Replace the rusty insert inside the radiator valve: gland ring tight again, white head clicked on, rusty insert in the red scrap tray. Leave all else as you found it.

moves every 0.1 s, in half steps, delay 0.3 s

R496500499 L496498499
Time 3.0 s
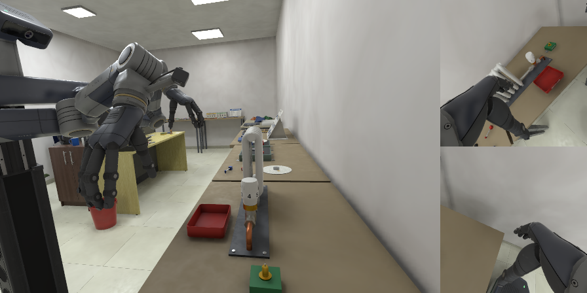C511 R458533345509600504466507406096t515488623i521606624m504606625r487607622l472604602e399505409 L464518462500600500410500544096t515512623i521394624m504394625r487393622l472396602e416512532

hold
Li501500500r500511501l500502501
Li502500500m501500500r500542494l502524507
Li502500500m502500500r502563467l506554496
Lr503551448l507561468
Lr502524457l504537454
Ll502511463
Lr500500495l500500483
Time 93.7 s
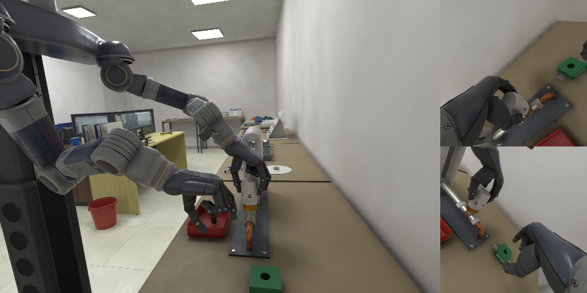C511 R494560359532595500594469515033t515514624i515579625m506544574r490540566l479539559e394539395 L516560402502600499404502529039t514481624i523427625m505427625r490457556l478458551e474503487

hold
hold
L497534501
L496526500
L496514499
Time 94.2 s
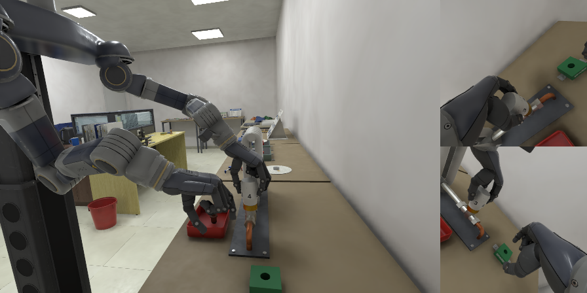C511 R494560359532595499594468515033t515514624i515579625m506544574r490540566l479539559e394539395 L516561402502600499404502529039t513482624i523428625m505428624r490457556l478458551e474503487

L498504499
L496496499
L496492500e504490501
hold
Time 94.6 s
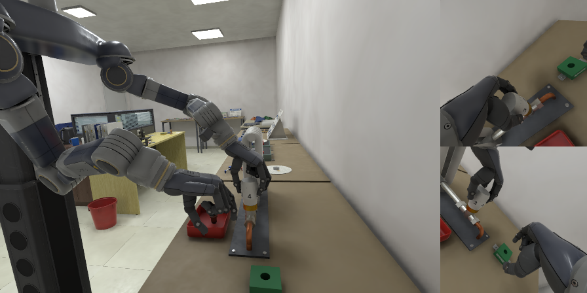C511 R494560359532595500594469515033t515514624i515579625m506544574r490540566l479539559e394539395 L516561402501600500404501529039t513482624i523428625m505428624r490457556l478458551e474503487

L496492499
hold
Lt505458485i498521494m500519493
L498494499t504468491i499516496m500515495
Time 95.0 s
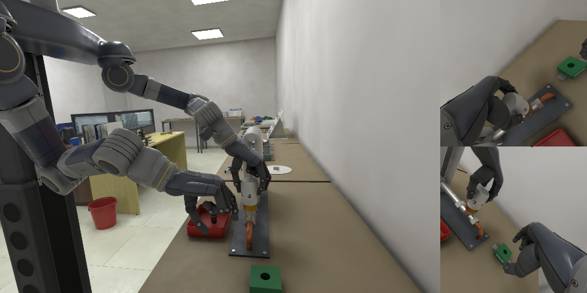C511 R495560359532595500594469515033t515514624i515579625m506544574r490540566l479539559e394539395 L516560402501600500404501529039t514482624i523427625m505427625r490457556l478458551e475502488

Lt501489498i499506499m500505499
Lt500501500i499499500m500499500
Lt500502500i499498500m500498500
Lt500502500i500497500m500497500
Lt500503500i500496500m500496500
Lt500510499i500489500m500489500r500502504l500501504
Lt501510500i500489500m501489500r500501503l500501503
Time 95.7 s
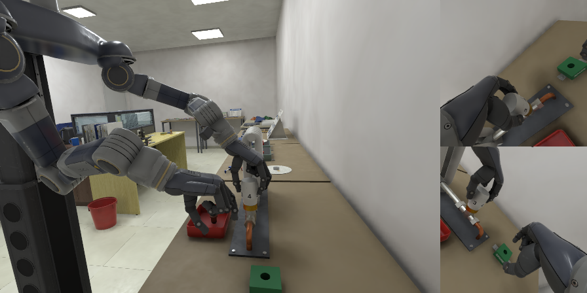C511 R495560359532595500594469515033t515514624i515579625m506544574r490540566l479539559e394539396 L516560402501600500404501529044t514485624i523425626m505426625r490457556l478458551e475502488

Lt501507500r500502507l501502506
Lt501502500r500501504l500501503
L496498499l500500503
L496492499t500499500r500500502l500500502
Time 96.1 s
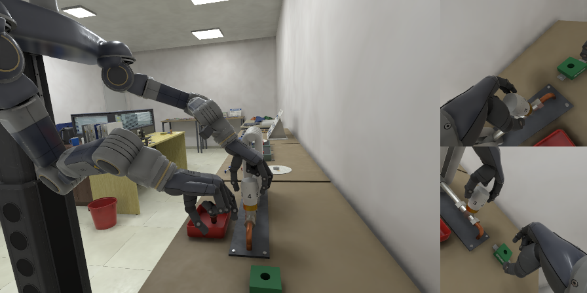C511 R495560359532595500594469515033t515514624i515579625m506544574r490540566l479539559e394539396 L516559402500600500404500529062t514493624i524415626m505416625r490459558l478459554e475502488

L498486499r500500502
L497474501r500500502
L492464504498500499500r500500502l501500501
L481456510498502495500r500500502
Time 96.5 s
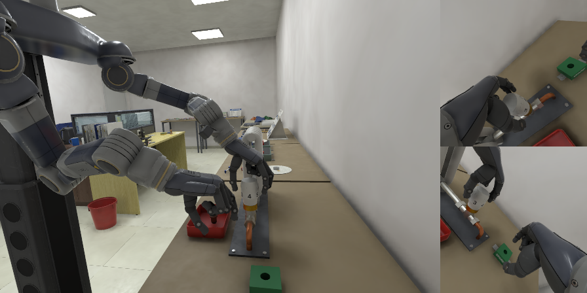C511 R495560359532595500594469515033t515514624i515579625m506544574r490540566l479539559e394539396 L516559402500600500404500529067t515494624i524413626m506413625r490460563l478460558e475502487

L470450519495502490500e492484533
L455452528492502486500e480492548
L444456537490504481500e467502558
L433460541489504479500e456508565
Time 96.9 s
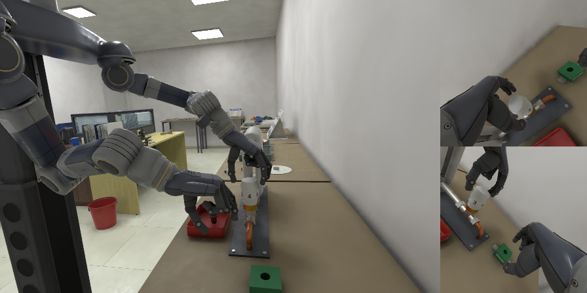C511 R495560359532595500594469515033t515514624i515579625m506544574r490540566l479539559e394539396 L514552403502600499405502530066t515494624i524413626m506413625r490460565l479461559e475499490

L433462543489504479500e450510565
L439468537490504481500e451508556
L448476530493504485500
L464482521496504488500
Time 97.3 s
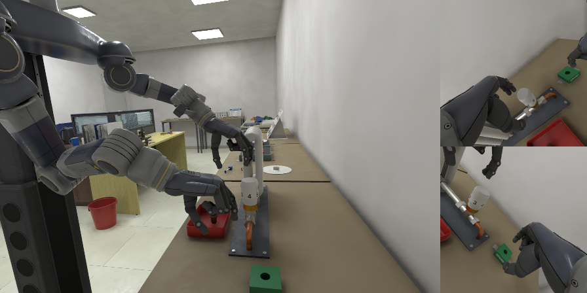C511 R495560359532595500594469515033t515514624i515579625m506544574r490540566l479539559e394539395 L503542411516598491407518531066t515494624i524413626m506413625r490460566l479461559e468499503

L479490511498502493500
L488496504
L496498500500500500500
hold
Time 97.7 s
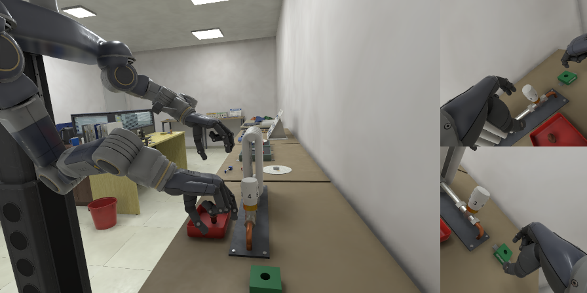C511 R495560359532595500594469515033t515514624i515579625m506544574r490540566l479539559e394539395 L493536418528595484411532532066t515494624i524413626m506413625r490460566l479461559e458501513

hold
hold
hold
hold
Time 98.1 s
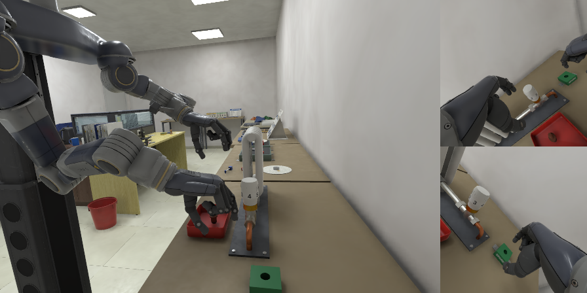C511 R495560359532595500594469515033t515514624i515579625m506544574r490540566l479539559e394539395 L492535418529594484411533532066t515494624i524413626m506413625r490460566l479461559e457501514

hold
hold
hold
hold
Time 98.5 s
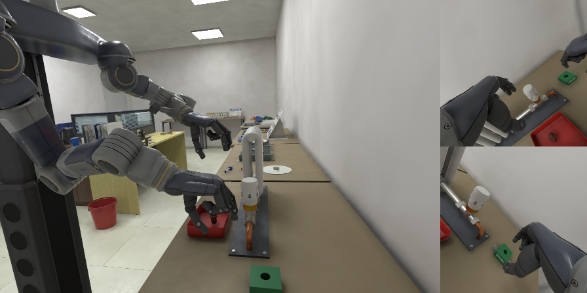C511 R495560359532595500594469515033t515514624i515579625m506544574r490540566l479539559e394539395 L492535418529594484411532532066t515494624i524413626m506413625r490460566l479461559e457501514

hold
hold
hold
hold
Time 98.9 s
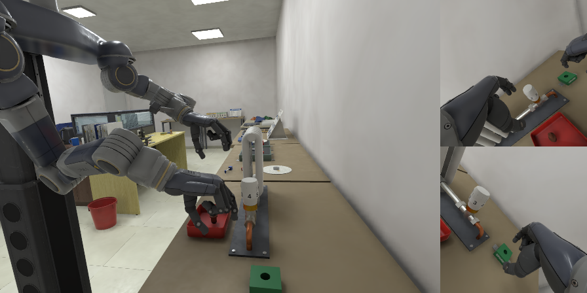C511 R495560359532595500594469515033t515514624i515579625m506544574r490540566l479539559e394539395 L492535418529594484411532533066t515494624i524413626m506413625r490460566l479461559e457501514

done
